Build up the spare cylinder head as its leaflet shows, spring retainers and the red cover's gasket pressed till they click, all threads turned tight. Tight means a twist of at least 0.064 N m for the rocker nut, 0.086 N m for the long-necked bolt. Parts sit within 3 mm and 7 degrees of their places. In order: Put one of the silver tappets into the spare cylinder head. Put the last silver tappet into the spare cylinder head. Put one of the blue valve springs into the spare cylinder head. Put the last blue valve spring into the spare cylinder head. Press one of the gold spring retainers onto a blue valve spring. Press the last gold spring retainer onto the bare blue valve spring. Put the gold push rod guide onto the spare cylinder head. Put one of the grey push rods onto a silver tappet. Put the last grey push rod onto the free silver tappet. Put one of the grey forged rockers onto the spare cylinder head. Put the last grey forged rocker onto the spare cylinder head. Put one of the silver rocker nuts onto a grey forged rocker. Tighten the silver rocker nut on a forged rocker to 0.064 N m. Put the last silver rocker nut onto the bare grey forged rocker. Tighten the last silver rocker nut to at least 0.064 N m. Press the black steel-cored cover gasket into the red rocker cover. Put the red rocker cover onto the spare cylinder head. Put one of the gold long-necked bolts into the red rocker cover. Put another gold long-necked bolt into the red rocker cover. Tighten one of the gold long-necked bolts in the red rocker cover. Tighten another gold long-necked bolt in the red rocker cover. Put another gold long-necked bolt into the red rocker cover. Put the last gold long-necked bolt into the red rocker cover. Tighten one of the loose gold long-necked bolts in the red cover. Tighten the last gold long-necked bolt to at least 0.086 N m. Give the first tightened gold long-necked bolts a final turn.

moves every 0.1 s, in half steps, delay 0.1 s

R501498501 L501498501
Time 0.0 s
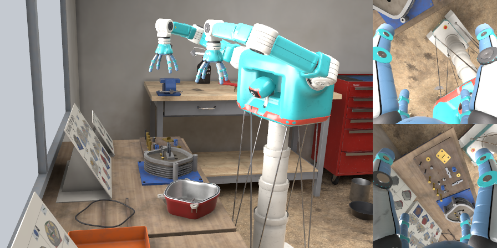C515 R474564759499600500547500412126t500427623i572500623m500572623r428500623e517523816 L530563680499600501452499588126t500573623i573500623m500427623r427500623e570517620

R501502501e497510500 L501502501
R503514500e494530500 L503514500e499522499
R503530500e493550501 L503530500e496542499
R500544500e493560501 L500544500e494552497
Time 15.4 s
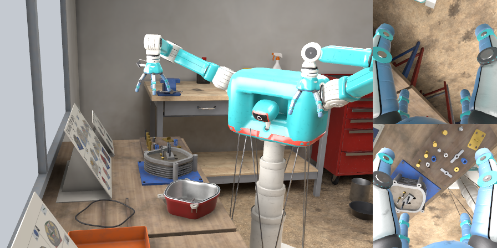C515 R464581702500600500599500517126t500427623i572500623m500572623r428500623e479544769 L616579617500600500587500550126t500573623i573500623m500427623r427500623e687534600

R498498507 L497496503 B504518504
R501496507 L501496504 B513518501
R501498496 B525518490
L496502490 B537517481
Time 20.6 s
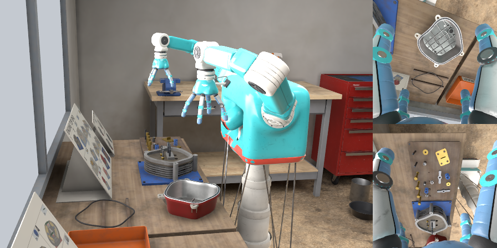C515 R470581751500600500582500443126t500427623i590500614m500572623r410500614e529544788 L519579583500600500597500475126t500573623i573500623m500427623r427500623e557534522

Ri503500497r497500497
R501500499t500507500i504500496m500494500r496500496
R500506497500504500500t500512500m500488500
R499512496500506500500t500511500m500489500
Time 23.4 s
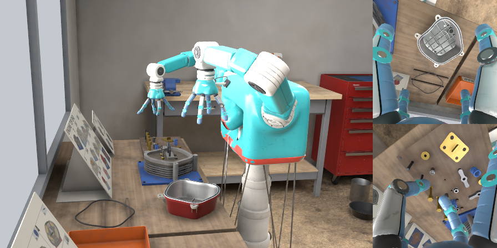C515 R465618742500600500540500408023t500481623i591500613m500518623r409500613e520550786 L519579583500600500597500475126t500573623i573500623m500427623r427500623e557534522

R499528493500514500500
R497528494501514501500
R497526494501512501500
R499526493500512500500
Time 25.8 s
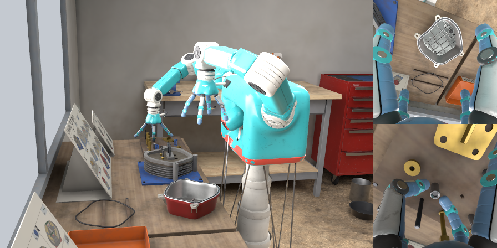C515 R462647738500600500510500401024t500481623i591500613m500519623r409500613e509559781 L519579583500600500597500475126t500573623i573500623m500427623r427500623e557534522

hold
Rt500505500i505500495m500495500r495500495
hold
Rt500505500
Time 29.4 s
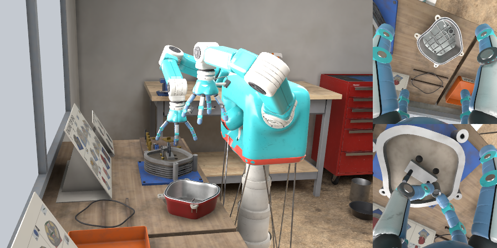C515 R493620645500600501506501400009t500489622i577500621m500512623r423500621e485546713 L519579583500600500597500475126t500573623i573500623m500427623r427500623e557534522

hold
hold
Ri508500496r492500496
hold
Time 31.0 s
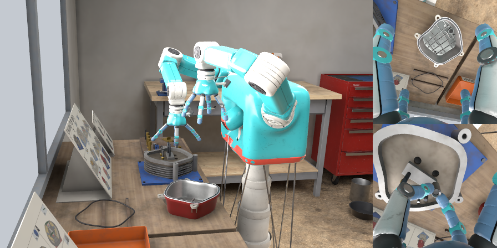C515 R493625645501600500506500400009t500489622i594500610m500512623r405500610e483550712 L519579583500600500597500475126t500573623i573500623m500427623r427500623e557534522

R503536500500500497500
R503528500
R500514500
R500502500
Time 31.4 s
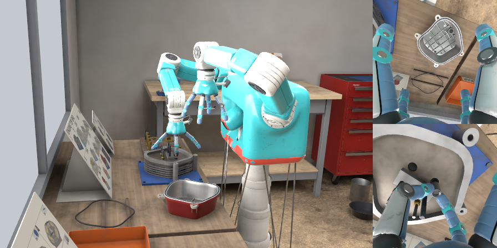C515 R493633644503600500506499400009t500489622i594500610m500512623r405500610e482554711 L519579583500600500597500475126t500573623i573500623m500427623r427500623e557534522

hold
hold
R501500501499500499500
R501504501499500496500
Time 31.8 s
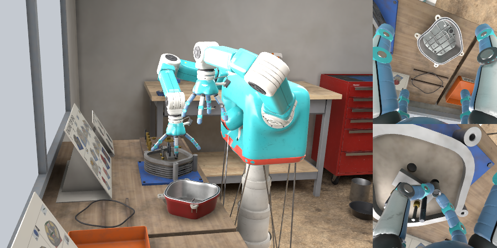C515 R493633644503600499506499400009t500489622i594500610m500512623r405500610e482555712 L519579583500600500597500475126t500573623i573500623m500427623r427500623e557534522

R501506501
R501508501
R501508501
R501508501
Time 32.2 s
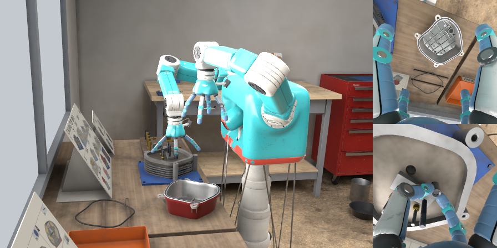C515 R493635645505600499506499400009t500489622i594500610m500512623r405500610e482557712 L519579583500600500597500475126t500573623i573500623m500427623r427500623e557534522

R501506499
R501502499
hold
hold
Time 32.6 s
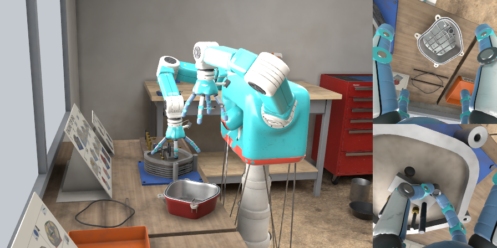C515 R493637644505600499506499400009t500489622i594500610m500512623r405500610e482557712 L519579583500600500597500475126t500573623i573500623m500427623r427500623e557534522

Rt500504498i503500498m500494497r498500498
Rt500501499i501500499m500498499r499500499
Rt500499500i499500501m500501500r501500500
Rt500498500i498500501m500502500r501500501
Rt500497500m500503500
Rt500496500m500504500
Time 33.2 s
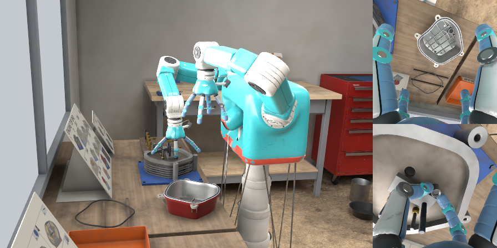C515 R493636644505600499506499400012t500487623i594500610m500513623r405500609e482557712 L519579583500600500597500475126t500573623i573500623m500427623r427500623e557534522

Rt500495500i502500499m500504500
Rm500503500r499500499
Ri502500499m500502500
hold
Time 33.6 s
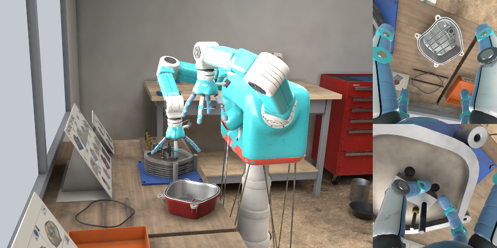C515 R493636644505600499506499400021t500482623i596500609m500517623r405500609e482557712 L519579583500600500597500475126t500573623i573500623m500427623r427500623e557534522

R501494501
R501476501500498500500e503484503
R500454503500494500500m500501500e506470509
R496434513500484500500e507462521
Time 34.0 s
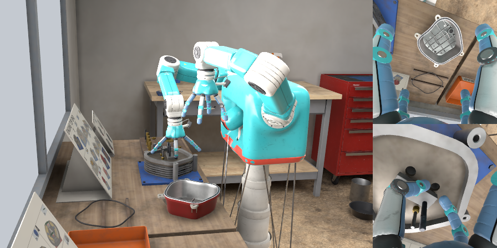C515 R493633645505600499507498400023t500482623i596500608m500518623r404500608e482554713 L519579583500600500597500475126t500573623i573500623m500427623r427500623e557534522

R490428530500476500500
R476446556499472501500
R468472582500470503500
R462492593501472501500
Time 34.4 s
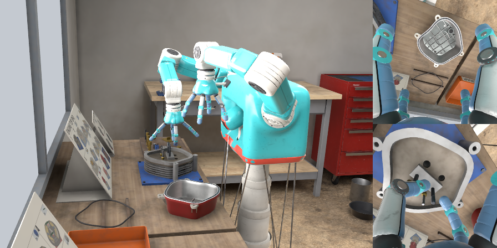C515 R489621654504600499525498403023t500482623i596500608m500519623r404500608e483549726 L519579583500600500597500475126t500573623i573500623m500427623r427500623e557534522

R463502594500474500500e511504589
R463512594499472501500e517506587
R463518591500472503500
R463522591501474501500
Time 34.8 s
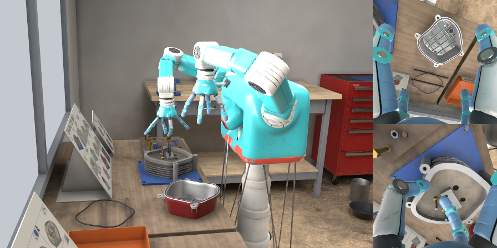C515 R481623675503600500545499411023t500482623i596500608m500519623r404500608e487550746 L519579583500600500597500475126t500573623i573500623m500427623r427500623e557534522

R463524591500474500500
R465526590499474501500
R465526590499474501500
R465526590499474501500e534510559
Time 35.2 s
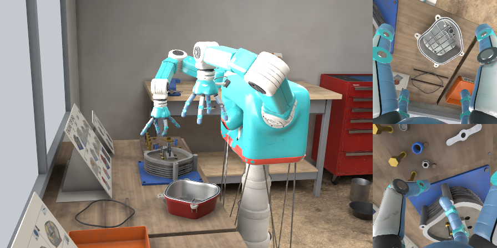C515 R473629695502600500562499421023t500482623i596500608m500519623r404500608e494555762 L519579583500600500597500475126t500573623i573500623m500427623r427500623e557534522

R465528584499474501500
R473536565500476503500
R485542542500480503500
R494528520500488500500
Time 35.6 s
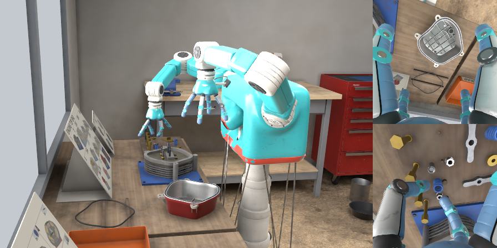C515 R466636711500600500575499434023t500482623i596500608m500519623r404500608e499558771 L519579583500600500597500475126t500573623i573500623m500427623r427500623e557534522

R499508504500496500500
hold
hold
R501516499
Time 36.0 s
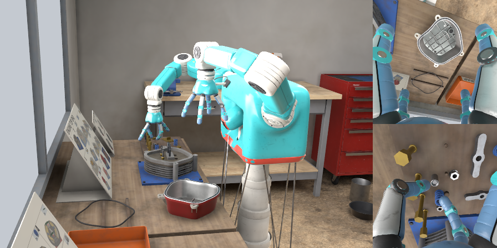C515 R465639713500600500578499437023t500482623i596500608m500519623r404500608e499559771 L519579583500600500597500475126t500573623i573500623m500427623r427500623e557534522

R501536499
R501538499
R501528499
R503514500
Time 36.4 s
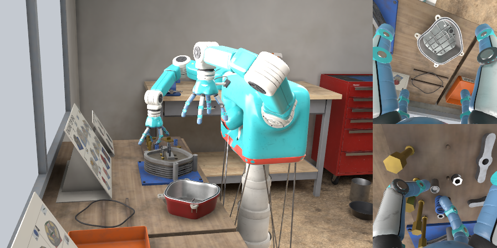C515 R465646712500600500578500437023t500482623i596500608m500519623r404500608e497563769 L519579583500600500597500475126t500573623i573500623m500427623r427500623e557534522

hold
hold
hold
Rt500504500m500496500
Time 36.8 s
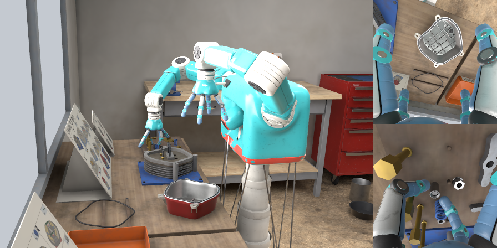C515 R465648712500600500578500437023t500482623i596500608m500519623r404500608e497563770 L519579583500600500597500475126t500573623i573500623m500427623r427500623e557534522

hold
Rm500496500
Rt500504500m500495500
hold
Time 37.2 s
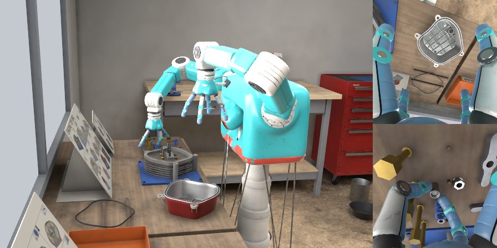C515 R465647712500600500578500437016t500486623i596500608m500515623r404500608e497563770 L519579583500600500597500475126t500573623i573500623m500427623r427500623e557534522

Rt500504500m500495500
Rt500499500m500499500
Rt500504498i499500501m500492496r501500501
Rt500510494i496500504m500485491r505500504
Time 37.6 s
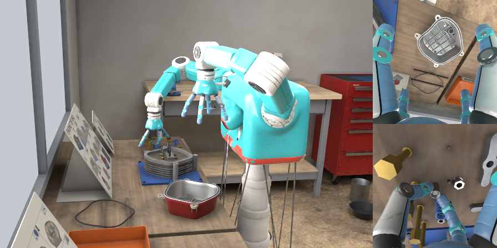C515 R465647712500600500578500437012t500487623i596500608m500513624r404500608e497563770 L519579583500600500597500475126t500573623i573500623m500427623r427500623e557534522

Rt500514492i495500504m500481488
R500486500t500511494i495500504m500486492r505500504
R500464500501502501500t500506497i495500504m500492496r505500504
R506442489501508501500t500505498i495500504m500493497r505500504
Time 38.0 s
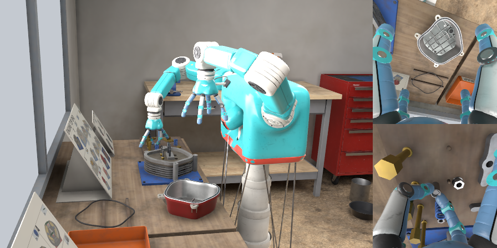C515 R465645712500600500577500437008t500489622i591500613m500511622r409500613e497562770 L519579583500600500597500475126t500573623i573500623m500427623r427500623e557534522

R516426471500514500500i494500504r506500504e502462490
R525432448500518500500i494500504r506500504
R537458426500518500500r506500504
R542478412500516500500i496500503r506500503
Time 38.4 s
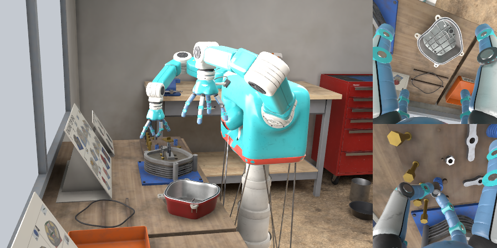C515 R469632704500600500570500429009t500489623i585500617m500511623r415500617e495556765 L519579583500600500597500475126t500573623i573500623m500427623r427500623e557534522

R544486407500516500500
R547488407500516500500i499500501e463490424
R547488407500516500500i503500498r502500501
R545488406500516500500
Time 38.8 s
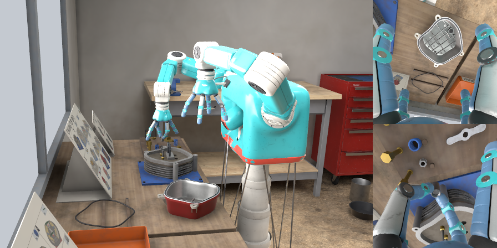C515 R479630683500600500561500421009t500489623i583500619m500511623r421500620e487554749 L519579583500600500597500475126t500573623i573500623m500427623r427500623e557534522

R544488407500516500500
R542490409500516500500
R544496410500516500500e487494404
R535510430499516501500e493500424
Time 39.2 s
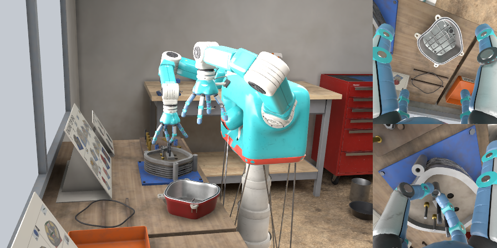C515 R488628662500600500551500414009t500489623i584500618m500511623r422500621e482553728 L519579583500600500597500475126t500573623i573500623m500427623r427500623e557534522

R520528464499512501500
R507530490500506500500
R501516499
hold
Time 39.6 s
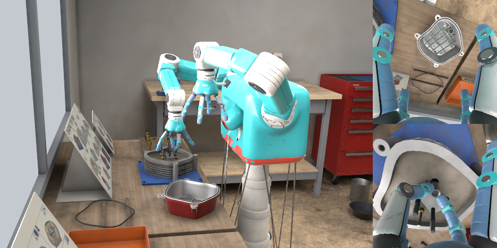C515 R491633655500600500544500410009t500489623i584500618m500511623r422500621e481556722 L519579583500600500597500475126t500573623i573500623m500427623r427500623e557534522

hold
hold
R501500501497500500500
R500504500496500499500
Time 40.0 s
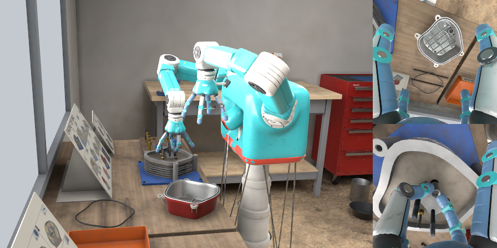C515 R492634655500600500544500410009t500489623i584500618m500511623r422500621e481556722 L519579583500600500597500475126t500573623i573500623m500427623r427500623e557534522

R499506501497500500500
R501508501
R503508500
R503508500
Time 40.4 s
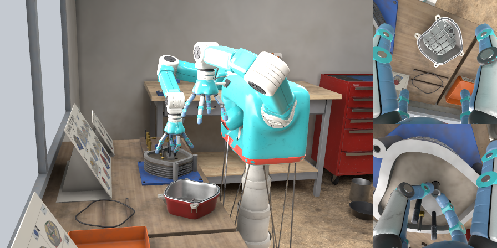C515 R491636655500600498544498410009t500489623i584500618m500511623r422500621e481558723 L519579583500600500597500475126t500573623i573500623m500427623r427500623e557534522

R500506500
hold
hold
Rt500504498i501500499m500494497
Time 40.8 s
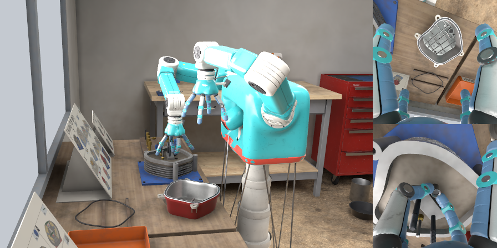C515 R491637655500600498544498410009t500489623i584500618m500511623r422500621e481559723 L519579583500600500597500475126t500573623i573500623m500427623r427500623e557534522

Rt500501499i501500500m500498499
Rt500499500m500501500
Rt500498500m500502500
Rt500496500m500503499
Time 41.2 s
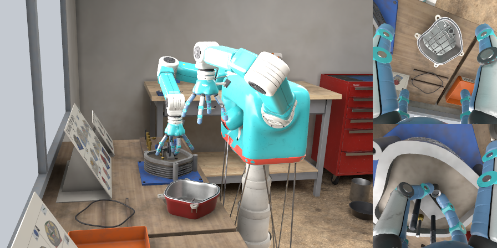C515 R491637655500600498544498410011t500489622i584500618m500513623r422500621e481559723 L519579583500600500597500475126t500573623i573500623m500427623r427500623e557534522

Rt500495500i499500501m500504499
Rt500493501i506500496m500504500r491500495
Rt500492502i508500494r489500493
R500496500t500491503i506500496r489500493
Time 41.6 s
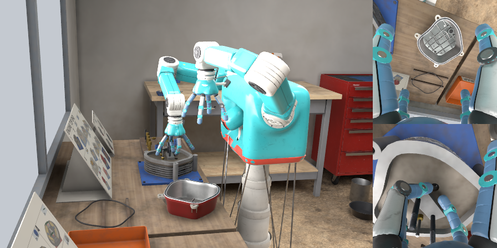C515 R492637655500600498544498410017t500486621i587500616m500517623r418500619e481559723 L519579583500600500597500475126t500573623i573500623m500427623r427500623e557534522

R499478501t500492502i504500497r490500493
R500456506t500497501i504500497m500501500
R502452531t500502500i504500496r494500496
R503460561i504500497
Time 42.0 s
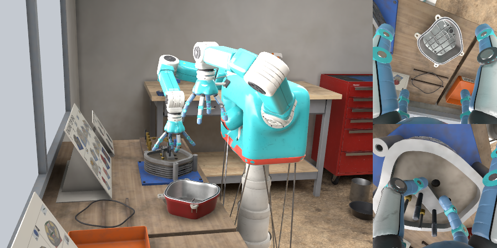C515 R491631656500600498544498410027t500478624i593500612m500518623r407500611e482555727 L519579583500600500597500475126t500573623i573500623m500427623r427500623e557534522

R500482583500498500500t500503499
R498504599i503500497r499500499e521494594
R500514603501498499500e528496598
R500514603
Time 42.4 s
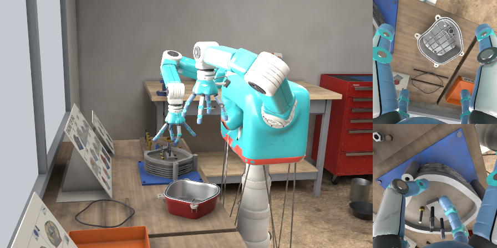C515 R491629675500600498545498411024t500481623i595500609m500519623r405500610e487552747 L519579583500600500597500475126t500573623i573500623m500427623r427500623e557534522

R500514603
R500514603
R500514603501498499500
R500514603
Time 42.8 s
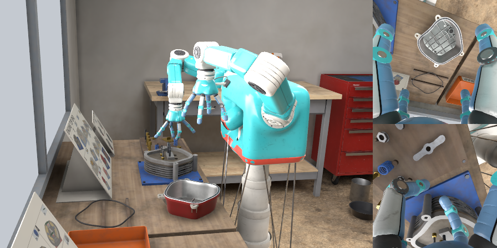C515 R491633698500600499546499411024t500481623i596500609m500519623r405500610e498554769 L519579583500600500597500475126t500573623i573500623m500427623r427500623e557534522

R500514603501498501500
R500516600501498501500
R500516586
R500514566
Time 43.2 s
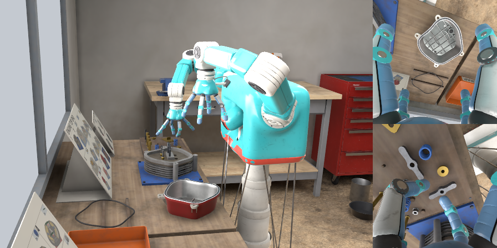C515 R491637721500600499547499412024t500481623i596500609m500519623r405500610e515555784 L519579583500600500597500475126t500573623i573500623m500427623r427500623e557534522

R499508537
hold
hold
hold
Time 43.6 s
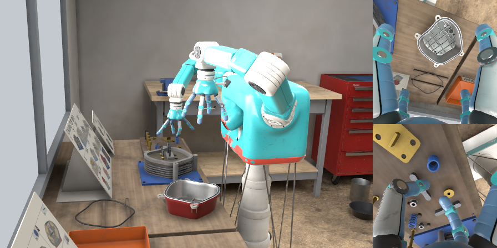C515 R490639727500600499547500412024t500481623i596500609m500519623r405500610e519555787 L519579583500600500597500475126t500573623i573500623m500427623r427500623e557534522

hold
R501482507t500497500m500504500
R504470516
R509490530500498500500
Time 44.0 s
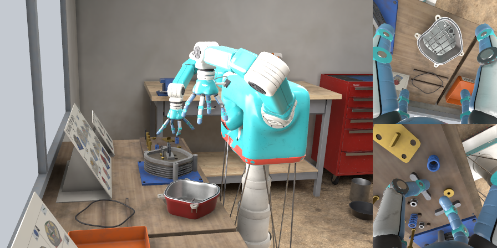C515 R490636728500600500547500412027t500480623i596500609m500520623r405500610e521554788 L519579583500600500597500475126t500573623i573500623m500427623r427500623e557534522

R512516541
R508518531
hold
hold
